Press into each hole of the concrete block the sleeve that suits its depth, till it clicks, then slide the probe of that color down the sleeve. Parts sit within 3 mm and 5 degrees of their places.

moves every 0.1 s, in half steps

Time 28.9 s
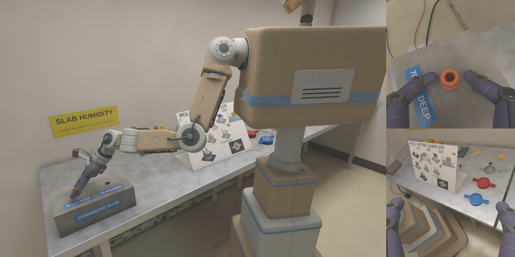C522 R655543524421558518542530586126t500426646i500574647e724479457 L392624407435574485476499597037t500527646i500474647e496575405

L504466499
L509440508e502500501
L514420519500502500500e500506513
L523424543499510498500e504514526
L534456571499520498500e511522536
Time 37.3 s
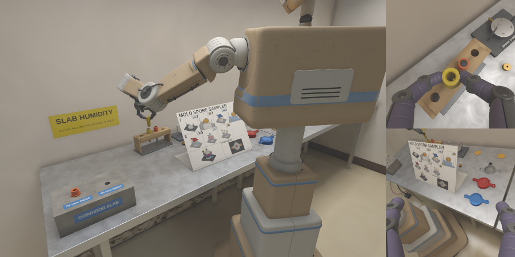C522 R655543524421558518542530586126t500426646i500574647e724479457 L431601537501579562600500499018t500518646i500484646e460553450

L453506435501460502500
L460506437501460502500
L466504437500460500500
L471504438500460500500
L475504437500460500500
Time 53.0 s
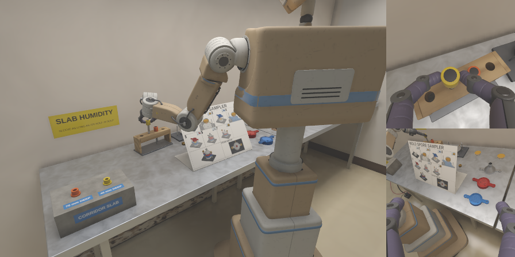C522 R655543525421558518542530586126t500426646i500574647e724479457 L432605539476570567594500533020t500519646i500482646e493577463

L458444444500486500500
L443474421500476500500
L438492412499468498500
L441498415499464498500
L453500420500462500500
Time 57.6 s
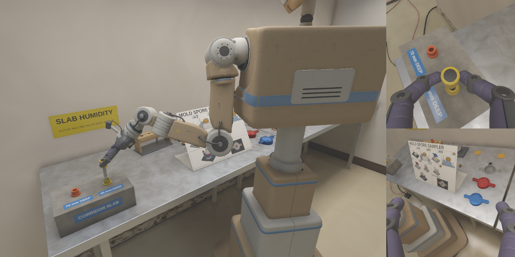C522 R655543524421558518542530586126t500426646i500574647e724479457 L414605423429570489486502599020t500519646i500482646e519584419

hold
hold
hold
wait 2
L498500501
hold
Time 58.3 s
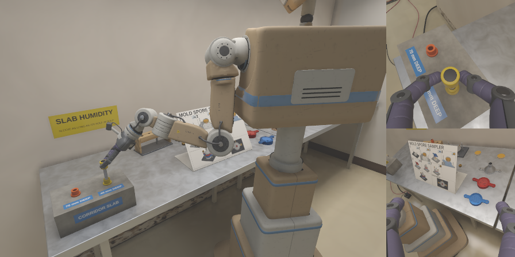C522 R655543525421558518542530586126t500426646i500574647e724479457 L414606423429570489486501599020t500519646i500482646e520584419

hold
hold
L498514499
L499530498
L499540498
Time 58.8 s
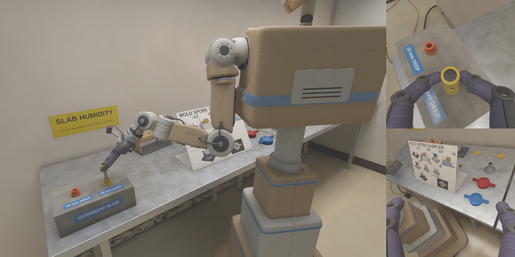C522 R655543524421558518542530586126t500426646i500574647e724479457 L414610423429570489486502599020t500519646i500482646e520584417

L501540498
L501534498
L500526500
L498518499
L499516498
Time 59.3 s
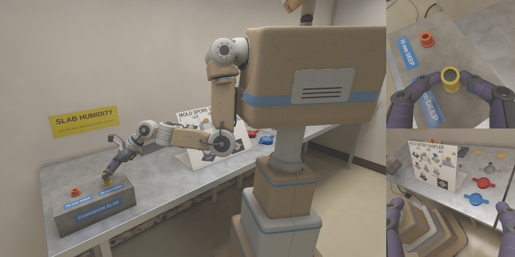C522 R655543525421558518542530586126t500426646i500574647e724479457 L414618423429570489486502599020t500519646i500482646e521584416

L500510500
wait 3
Lt500495498i500509497
Lt500501500i500501500
Lt500502500i500498500
Lt500504500i500496500
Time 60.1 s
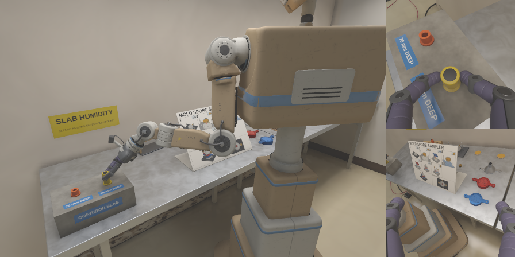C522 R655543524421558518542530586126t500426646i500574647e724479457 L414618423429570489486502599023t500520646i500480647e522584416

Lt500506500i500494500
Lt500506500i500494500
Li500496500
hold
L499484498
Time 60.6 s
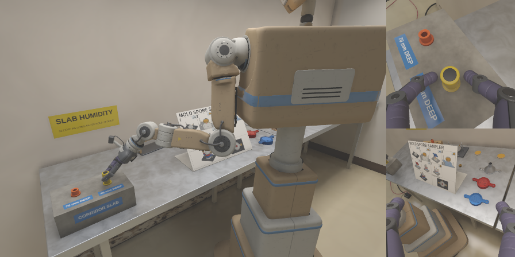C522 R655543524421558518542530586126t500426646i500574647e724479457 L414619423429570489486502599036t500527646i500474647e522584416

L504462499
L507438508502502499500
L513420523502506499500
L518428551500512500500
L520460582500522500500
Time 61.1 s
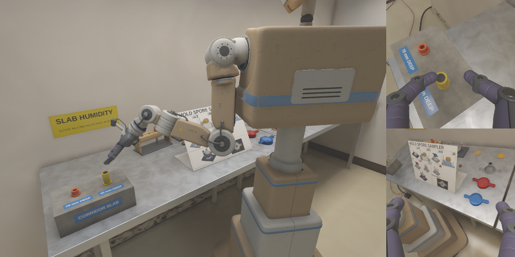C522 R655543524421558518542530586126t500426646i500574647e724479457 L417604428429570492490501599037t500527646i500474647e521585420

L520488602500532500500e505504517
L520502609500538500500e510508541
L520506602500538500500e513512571
L520506601502540499500e510512603
L516504593502540499500e497506614
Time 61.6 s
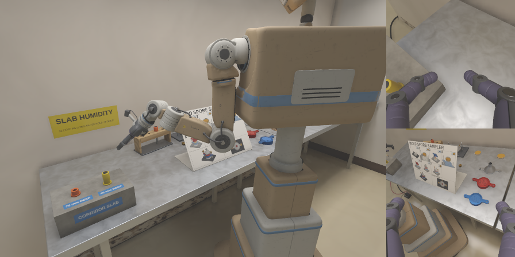C522 R655543525421558518542530586126t500426646i500574647e724479457 L423603457430570517524501597037t500527646i500474647e523587432

L517506591501540498500e483498610
L515506585499540498500e469492593
L515506583499542498500e457490572
L514506581501542498500e447494539
L514506581501542498500e447498497
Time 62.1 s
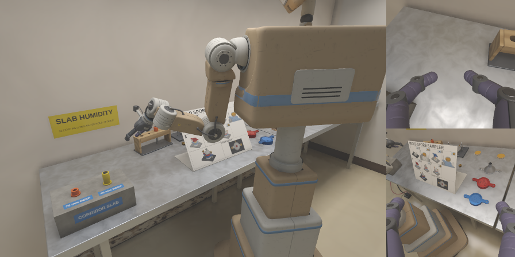C522 R655543525421558518542530586126t500426646i500574647e724478457 L427604480440570539556501583037t500527646i500474647e516585452

L513506578501540498500e448502468
L513506578499542498500e447500457
L514506579499542498500e445498456
L514506579501540498500e444492460
L514506581502540499500e442488465
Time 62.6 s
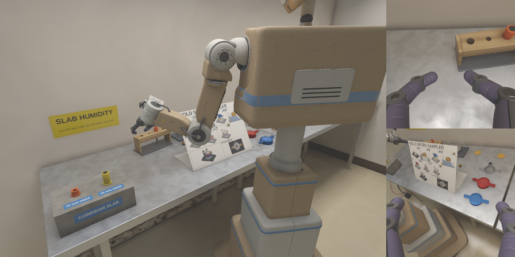C522 R655543525421558518542530586126t500426646i500574647e724479457 L431606501458570557581501559037t500527646i500474647e503585444

L515504583502542499500e438484473
L518504587500542500500e429476480
L517504591499542498500e423468486
L518506595501540498500e427464507
L518506601502540499500
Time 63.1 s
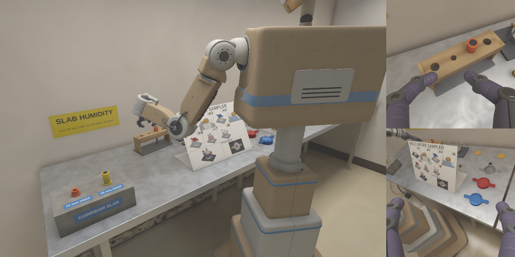C522 R655543525421558518542530586126t500426646i500574647e724479457 L436607525481570568596500527037t500527646i500474647e486578441

L519506603502538499500
L519504599500532500500
L517502583500524500500
L512502561500516500500
L507502538500510500500
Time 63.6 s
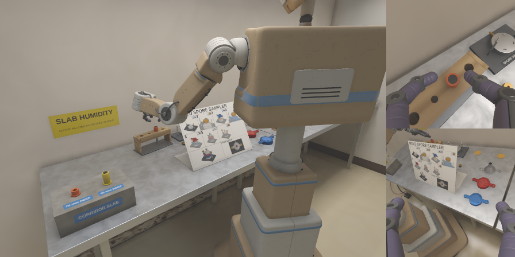C522 R655543525421558518542530586126t500426646i500574647e724478457 L440608547497570571600499504037t500527646i500474647e477570456

hold
hold
hold
hold
hold
L504496499
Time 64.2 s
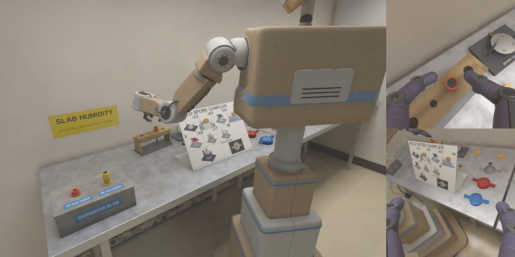C522 R655543525421558518542530586126t500426646i500574647e724478457 L440608548498570571600500503037t500527646i500474647e477569458

hold
hold
hold
L499518496
L499538496
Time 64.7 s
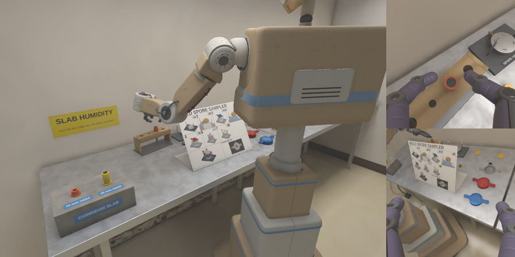C522 R655543525421558518542530586126t500426646i500574647e724478457 L441609548498570571600500503037t500527646i500474647e477569458

L501546498
L501542498501500502500
L501534498
L499526498
L499514498
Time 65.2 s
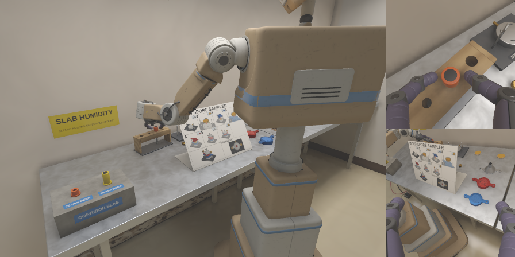C522 R655543525421558518542530586126t500426646i500574647e724478457 L441620548498570571600500503037t500527646i500474647e479571457

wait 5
L501496498
hold
hold
hold
Lt500496500i500505500
hold
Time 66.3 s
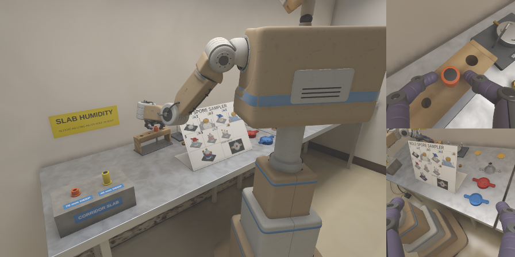C522 R655543525421558518542530586126t500426646i500574647e724478457 L441621548498570571600500503035t500526646i500474647e479571457

Lt500496500i500505500
Lt500496500i500505500
Lt500496500i500505500
Lt500496500i500505500
Lt500500501i500501500
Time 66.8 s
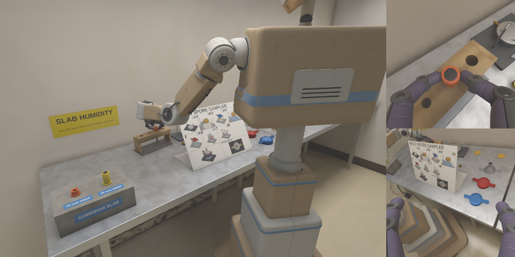C522 R655543525421558518542530586126t500426646i500574647e724478457 L441621548498570571600500503023t500520646i500481647e479571457

Lt500496499i500507498
Lt500492497i500513495
Lt500489495i500516493
L499484498i500515494
L499462498t500489496i500516494
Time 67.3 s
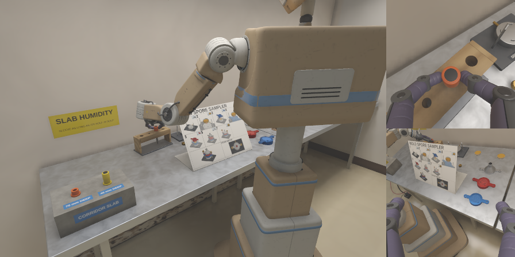C522 R655543525421558518542530586126t500426646i500574647e724479457 L441619548498570571600500503020t500520645i500483646e479571457

L499438498
L501420498
L502408499
L499406498
L490412486499498498500e464466505
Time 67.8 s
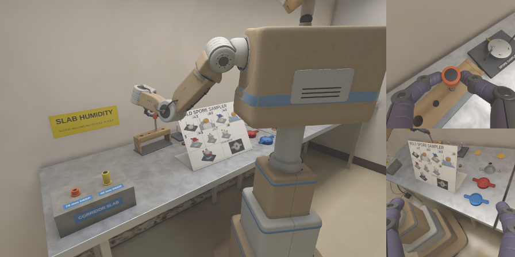C522 R655543525421558518542530586126t500426646i500574647e724478457 L441599548497570571600501504020t500520645i500483646e476568459

L471428467499492498500e453466477
L452450444499482498500e453472447
L440478424500474500500e462484424
L433494418500468500500e478492419
L435498422502464499500e492502433
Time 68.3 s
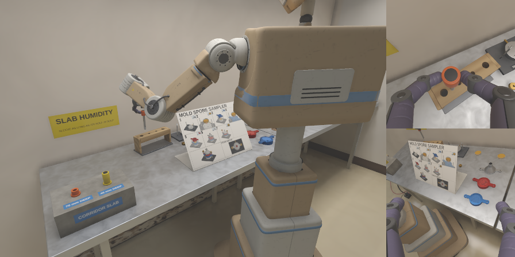C522 R655543524421558518542530586126t500426646i500574647e724478457 L426591532483570569597500524020t500520645i500483646e466562445

L439498429502462499500
L444500433500462500500
L452498437498462501500
L458498436498460501500
L463498438501460502500e524522484
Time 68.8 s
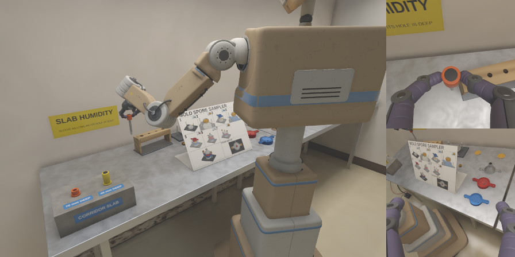C522 R655543525421558518542530586126t500426646i500574647e724479457 L412591515461570559583500556020t500519645i500483646e468565435

L467498439501462502500e526524488
L471498438500462500500
L475498439500462500500
L477498438498462501500e530524501
L481498437498462501500e541532517
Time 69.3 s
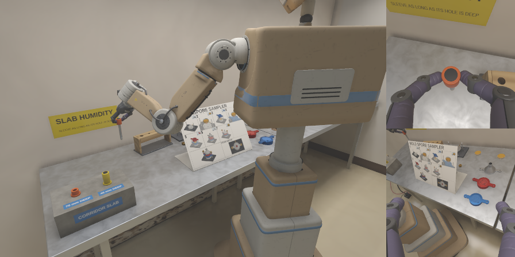C522 R655543525421558518542530586126t500426646i500574647e724479457 L405591499443570543560500580020t500520645i500483646e475570432

L483498436500460500500e546534520
L486498433500460500500e543532510
L489498430498462501500e536524495
L491498430498462501500e529518479
L494498425500462500500e522514462
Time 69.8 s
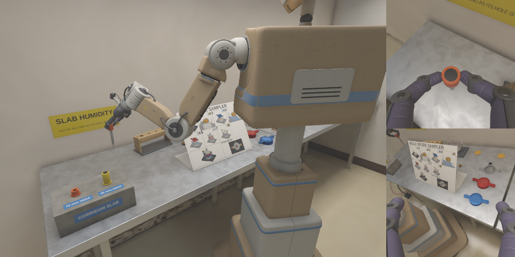C522 R655543525421558518542530586126t500426646i500574647e724478457 L401592483433571524534500594020t500520645i500483646e485577434

L497498421501462502500e514504450
L499498419499460502500e511494440
L502498416498460501500e504490438
L505498413500462500500
L504498411500462500500
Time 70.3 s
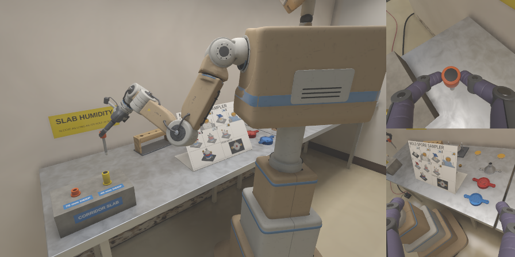C522 R655543525421558518542530586126t500426646i500574647e724479457 L401592461429570500500500600020t500520645i500483646e488577421

L507500404500462500500
L507498398498462501500
L505498400498466501500e510482445
L506498408500472500500
L505500425500478500500
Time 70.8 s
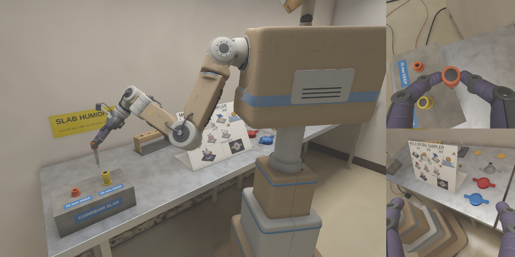C522 R655543524421558518542530586126t500426646i500574647e724479457 L403592434433571478468499595020t500520645i500483646e491574409

L505498446498486501500
L502498466498492501500
L502498485
hold
hold
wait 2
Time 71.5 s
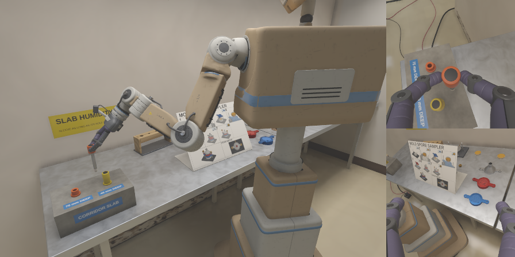C522 R655543524421558518542530586126t500426646i500574647e724479457 L403592428434570474463500593020t500520645i500483646e493573406

L499498498
L499500498
hold
L500498500
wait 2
L499498496
L497498490
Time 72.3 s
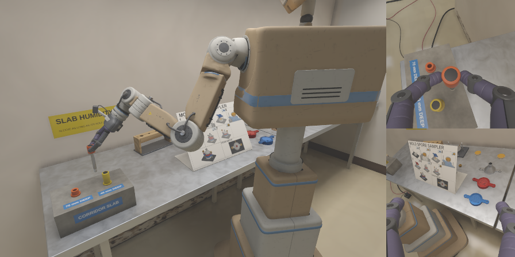C522 R655543524421558518542530586126t500426646i500574647e724479457 L403592428434570474464500593020t500520645i500483646e493573406

L492500480
L486500467
L477500453501500502500
L473500444
L471502438
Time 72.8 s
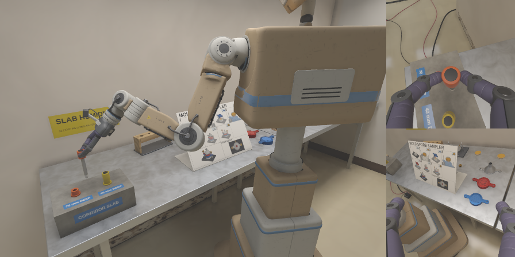C522 R655543524421558518542530586126t500426646i500574647e724479457 L397593418434570474464500593020t500520645i500483646e494575408

L471502438
L476502449499498502500e494494495
L482502460e494492487
L489502472e497494489
L493504485e498496494
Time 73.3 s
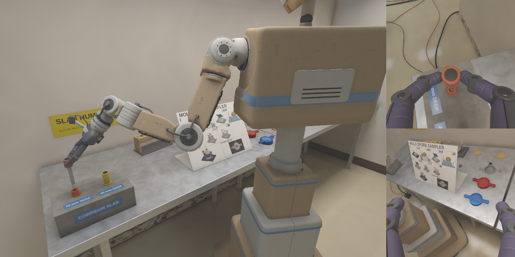C522 R655543524421558518542530586126t500426646i500574647e724479457 L392594407433569473463500593020t500520645i500483646e493575408

L498504494e502496493
L499508498e504498493
L502510499e504498493
L502508499e502498493
L500510500
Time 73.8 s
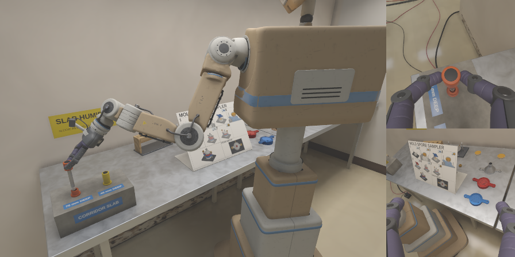C522 R655543524421558518542530586126t500426646i500574647e724479457 L392597407433569473463500593020t500520645i500483646e494574406

L500512500
L500508500
L501502498
hold
hold
L500516500
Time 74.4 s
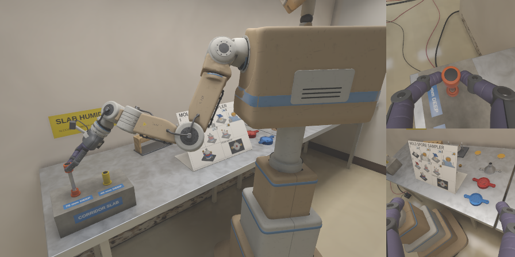C522 R655543524421558518542530586126t500426646i500574647e724479457 L392599407433569473463500593020t500520645i500483646e494574405

L500534500
L500546500
L502546499
L502548499
L502548499e503494491
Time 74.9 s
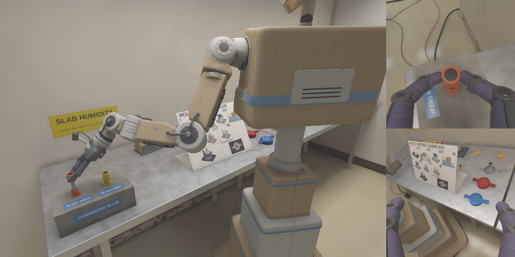C522 R655543524421558518542530586126t500426646i500574647e724479457 L392610407433569473463500593020t500520645i500483646e496573402

L502538499e500494492
L500530500t500488496i500515495
L500524500
L500518500
hold
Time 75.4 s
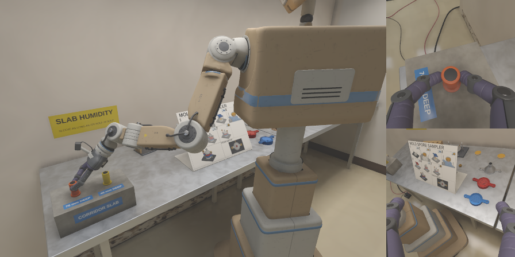C522 R655543524421558518542530586126t500426646i500574647e724479457 L392618407433569473463500593020t500519645i500482646e496572402

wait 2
Lt500492497i500512496
Lt500497499i500504499
Lt500501500i500499500
Lt500503500i500497500
Lt500505500i500495500
Lt500518500i500482500
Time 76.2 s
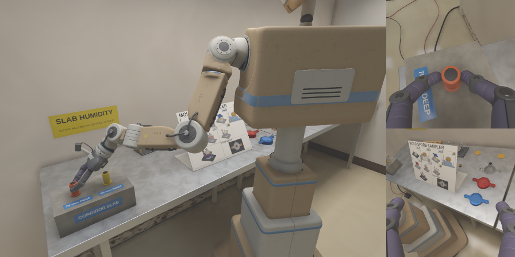C522 R655543524421558518542530586126t500426646i500574647e724479457 L392619407433569473463500593027t500522646i500479646e496572402

Lt500522500i500477500
L500498500t500517500i500481500
Li500490500
hold
L502494499
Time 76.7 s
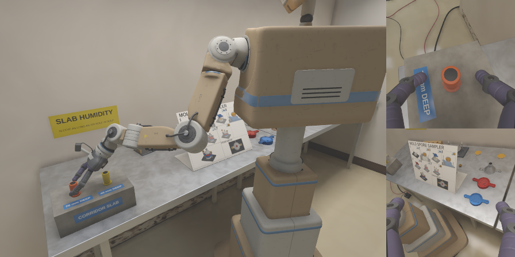C522 R655543524421558518542530586126t500426646i500574647e724479457 L392619407433569473463500593069t500543646i500458647e496572402

L504476499
L507454502
L517428507
L531412514e521512506
L547416517e527516513
